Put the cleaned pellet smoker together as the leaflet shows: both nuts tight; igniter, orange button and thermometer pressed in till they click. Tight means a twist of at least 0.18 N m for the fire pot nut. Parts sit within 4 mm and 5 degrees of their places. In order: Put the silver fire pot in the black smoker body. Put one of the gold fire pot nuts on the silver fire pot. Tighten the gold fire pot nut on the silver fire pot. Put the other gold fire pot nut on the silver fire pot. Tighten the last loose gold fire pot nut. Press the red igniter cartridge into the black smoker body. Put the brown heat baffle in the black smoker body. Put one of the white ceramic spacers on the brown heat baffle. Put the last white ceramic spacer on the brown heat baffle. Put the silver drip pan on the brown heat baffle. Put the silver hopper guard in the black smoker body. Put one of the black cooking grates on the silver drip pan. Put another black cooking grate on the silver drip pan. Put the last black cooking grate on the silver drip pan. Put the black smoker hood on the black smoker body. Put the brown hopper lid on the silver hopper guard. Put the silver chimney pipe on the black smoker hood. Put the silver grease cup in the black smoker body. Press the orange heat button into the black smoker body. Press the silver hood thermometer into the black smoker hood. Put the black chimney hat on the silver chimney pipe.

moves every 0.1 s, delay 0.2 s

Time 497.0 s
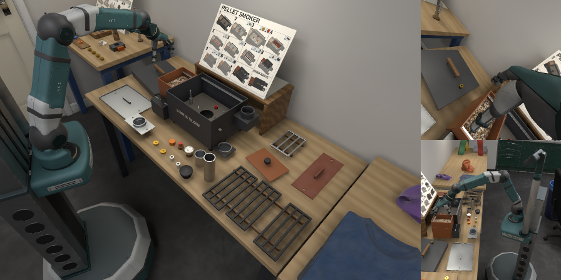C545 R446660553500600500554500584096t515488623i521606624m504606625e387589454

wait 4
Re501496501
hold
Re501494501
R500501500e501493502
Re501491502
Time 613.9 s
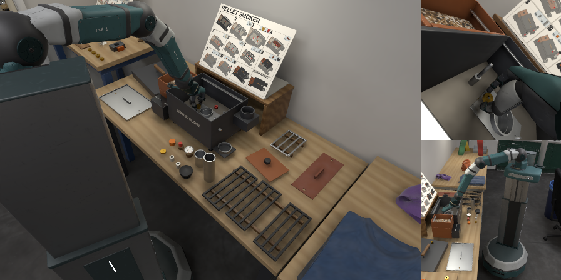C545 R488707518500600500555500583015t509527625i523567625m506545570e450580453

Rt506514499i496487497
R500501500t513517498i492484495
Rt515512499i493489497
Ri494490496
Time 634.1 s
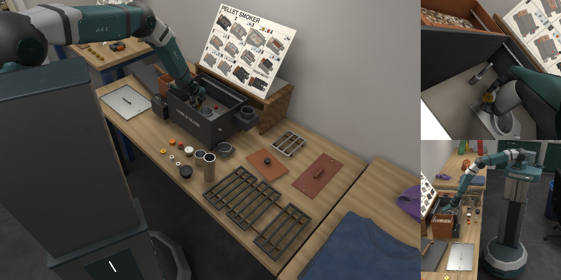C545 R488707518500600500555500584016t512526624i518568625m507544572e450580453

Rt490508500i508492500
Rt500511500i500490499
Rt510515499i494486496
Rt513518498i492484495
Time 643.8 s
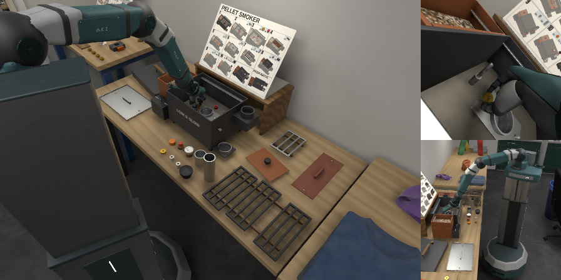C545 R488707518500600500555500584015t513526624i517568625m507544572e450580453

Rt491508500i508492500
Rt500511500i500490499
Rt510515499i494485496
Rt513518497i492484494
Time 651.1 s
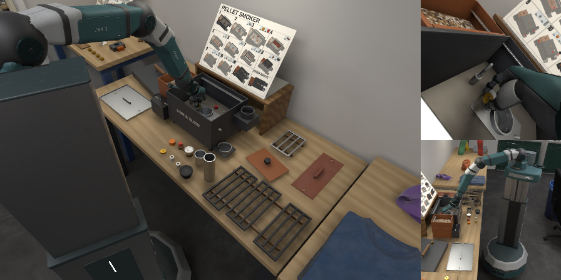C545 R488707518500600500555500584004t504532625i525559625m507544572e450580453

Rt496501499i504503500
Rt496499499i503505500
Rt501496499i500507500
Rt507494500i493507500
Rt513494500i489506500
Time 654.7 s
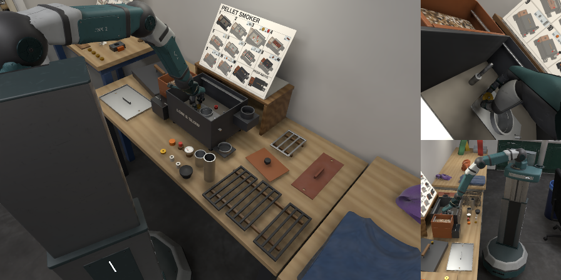C545 R488707518500600500555500583010t515530625i517564625m507545563e450580453

Rt490500500i510500500m500500502
Rt485505500i513495500m500499502
Rt487508500i512493500
Rt495510500i505492500m500500502
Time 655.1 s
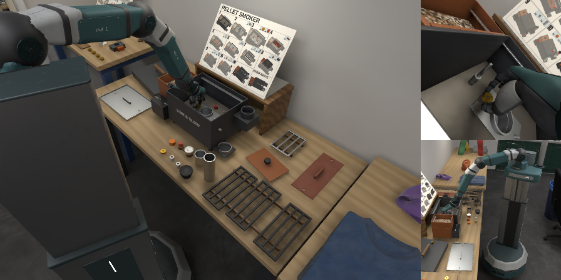C545 R488707518500600500555500583013t507527625i526566625m507545566e450580453

Rt505513499i496488498
Rt513516498i491484495
Rt516512499i492488496m500500501
hold
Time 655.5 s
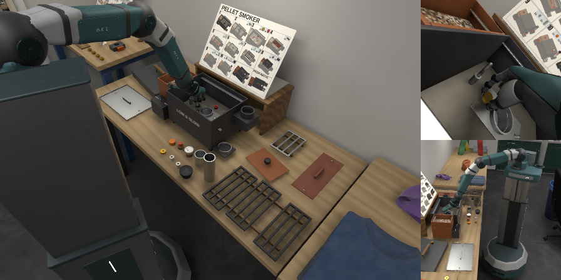C545 R488707517500600500555500583002t501534625i529556625m507545568e450580453

Rt515511498
Rt514513497i494489495
Rt514514495i493489494
Rt514515495
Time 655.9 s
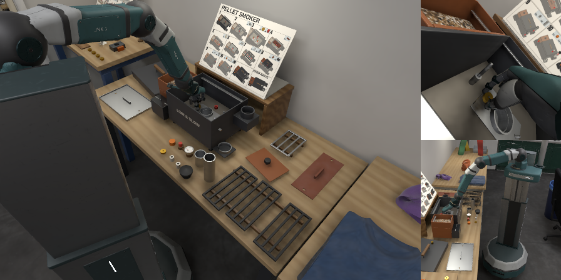C545 R488707517500600500555500584003t505533625i526557626m507545568e450580453

Rt515516494i494488494
hold
Rt515518495i496486495m500500501
Rt509501500i496503500
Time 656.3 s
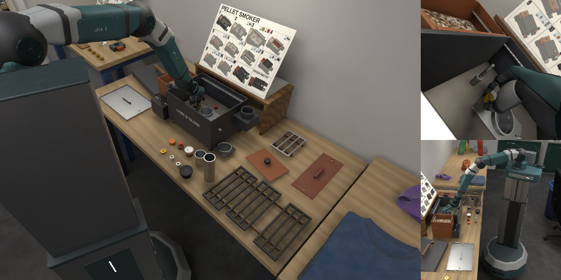C545 R488707518500600500555500584009t508530625i519561625m507545568e449580453

Rt508498500i497505500
Rt508497500i499506500
Rt502498500i502504500
Rt493500500i508501500
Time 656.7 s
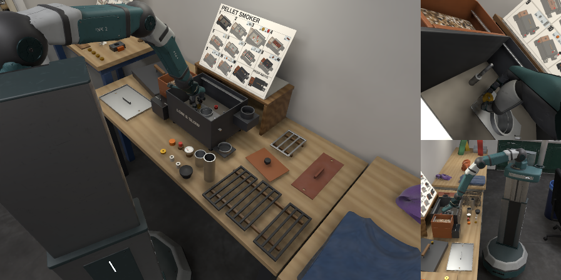C545 R488707518500600500555500584014t515527625i515566625m507545569e450580453

Rt486504500i513497500
Rt484507500i514493500
Rt490509500i509492500
Rt501511499i500489498
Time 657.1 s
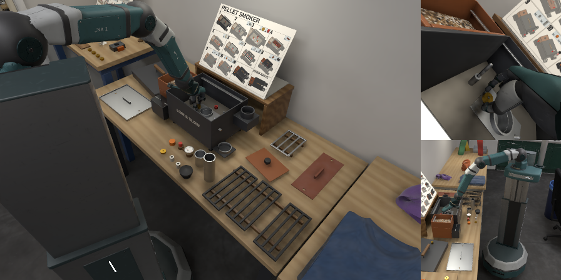C545 R488707518500600500555500583011t504529625i528565626m507545569e450580453

R500500500t510515498i493485496
Rt514517497i491484495
Rt515511499i493489497
Rt515511498i494490496
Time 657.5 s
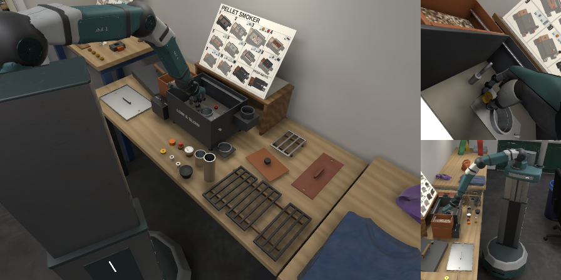C545 R488707517500600500555500583001t502535625i528556625m507545569e450580453

Rt515512497i494490495
Rt514514496
Rt514515495i494489494
Rt514516495i494489495
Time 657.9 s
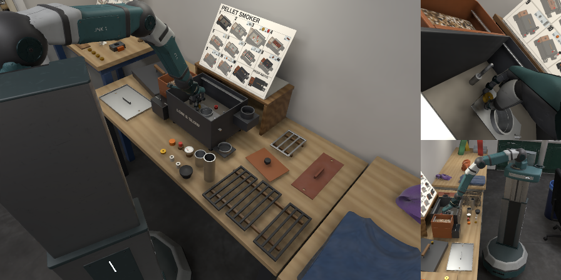C545 R488707518500600500555500584004t505532625i526557625m507545569e450580453

Rt514517495i494488495
Rt515517495
Ri498486495
Rt508499500i497504500
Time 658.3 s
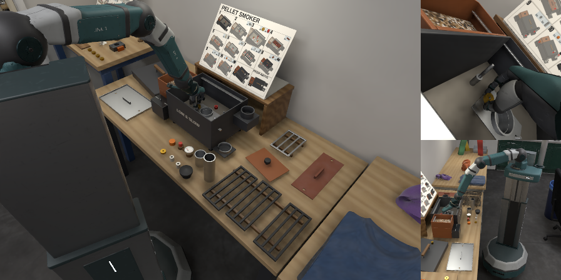C545 R488707518500600500555500584008t508530625i519561625m507545569e449580453

Rt508497500i498506500
R501500499t507497500i499506500
Rt498499500i505503500
Rt488502500i511499500
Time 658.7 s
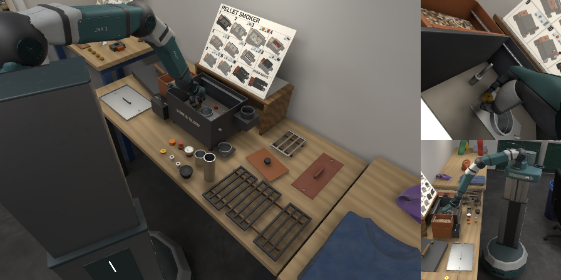C545 R488707518500600500555500584014t516526625i516567626m507545569e450580453

Rt484506500i514494500
Rt487509499i511492499
R500500500t497510499i504490499
Rt507514498i496487497
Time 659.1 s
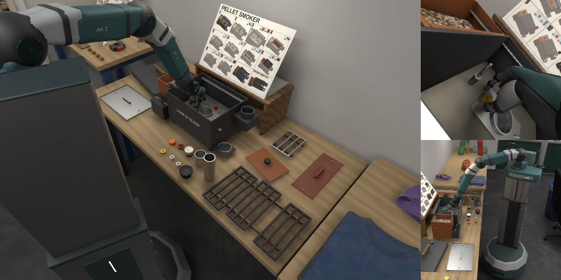C545 R488707518500600500555500583011t503529626i528564626m507545569e450580453

Rt513516498i492484496
Rt515511499i493489496
hold
Rt514512497i493490495
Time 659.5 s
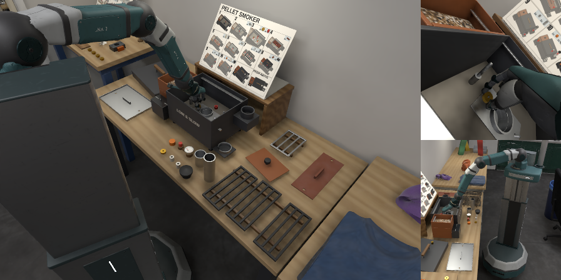C545 R488707517500600500555500583000t502535625i529555625m507545569e450580453

Rt513513496
Rt514514496i494490495
Rt514516495i494490495
Rt514517495i494489495
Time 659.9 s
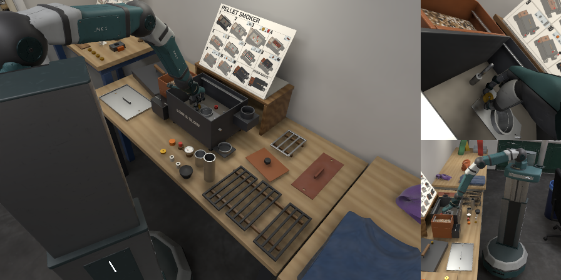C545 R487707518500600500555500584004t506532625i525556625m507545569e449579453

Rt514517494
R506499499t510517494i497488495
Rt499495500i496507501
Rt494486502i496511501
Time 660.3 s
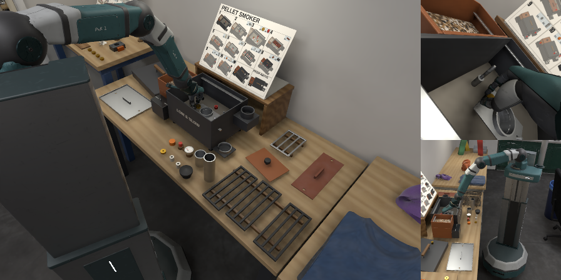C545 R486707519500600500554500584000t521538623i519556624m507545569e449580453

R506499495t494485502i497512501
Rt490492501i502506500
R500500500t488499500i509500500
R499500501t485504500i514496500
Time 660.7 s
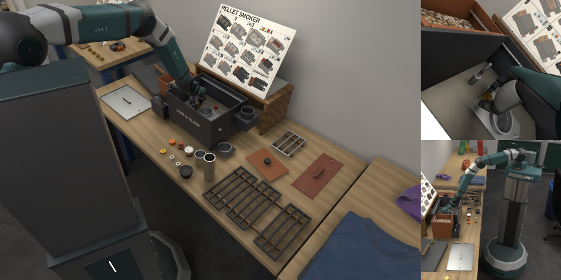C545 R489707517500600500555500583014t518527624i515567625m507545569e450580453

R499500501t485508500i513493500
Rt493509500i507492500
Rt503512499i498489498
Rt512516498i493485496
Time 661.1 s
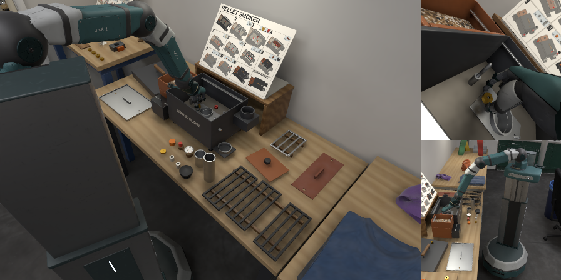C545 R488707518500600500555500583007t500532625i531562625m507545569e450580453

R501499500t514517498i492485495
Rt515511499i494490497
Ri494490496
Rt514512497i494490495
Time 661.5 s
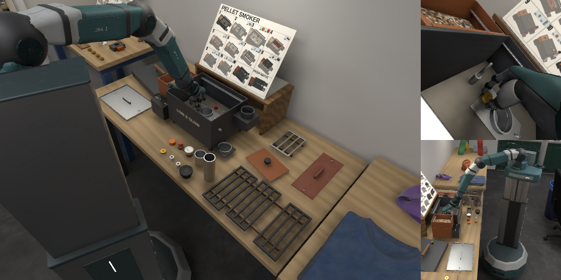C545 R488707517500600500555500583002t504534626i528556625m507545569e450580453

R501500501t513514496i493490495
Rt513515495
Rt514516495i494489495
Rt514517494i495488495
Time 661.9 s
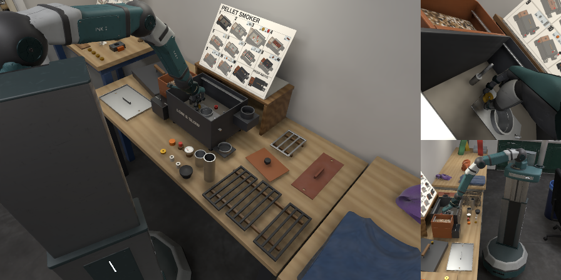C545 R487707518500600500555500584005t506532625i524558625m507545569e449579453

hold
R506499498t505515494
R507499496t497504498i499495498
Rt494490502i497507501
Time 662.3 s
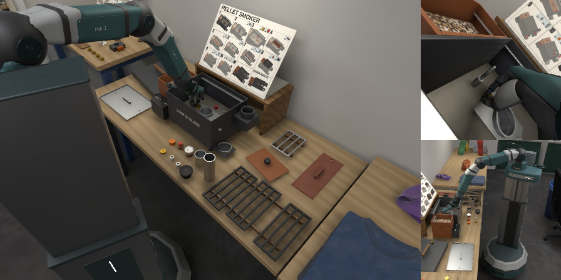C545 R486707519500600500554500584000t522541622i518555624m507545569e449580453

Rt494484503i497512502
Ri498510501
R503500498
R500500501t496498500i501502500
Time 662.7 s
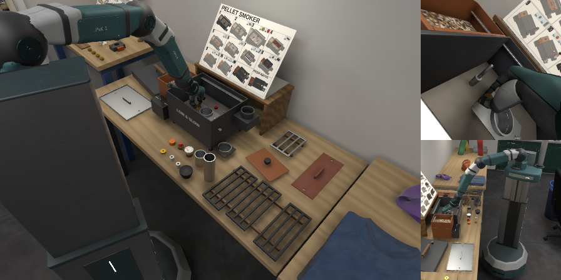C545 R488707517500600500555500583013t519528625i515567626m507545569e450580453

R498500501
Rt501500500i499500500
R499500500t500499500i499500500m500499503
R500500500t499500500m499499505
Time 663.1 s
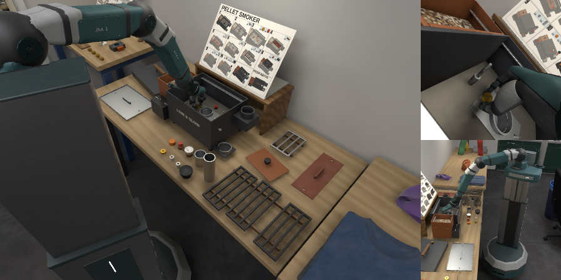C545 R488707518500600500555500583016t516526625i516568626m507545569e450580453

hold
R501500499t499498500i500502500
Rm500500501
R500501500
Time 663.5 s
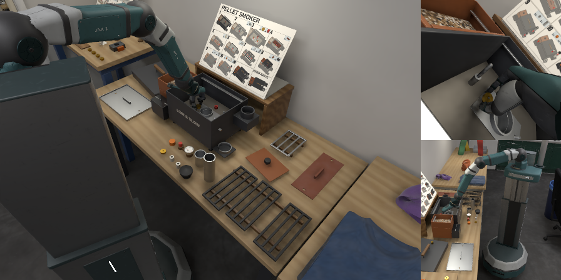C545 R488707518500600500555500583017t515525625i515569626m506543574e450580453

hold
R500501500
hold
hold
R500502500
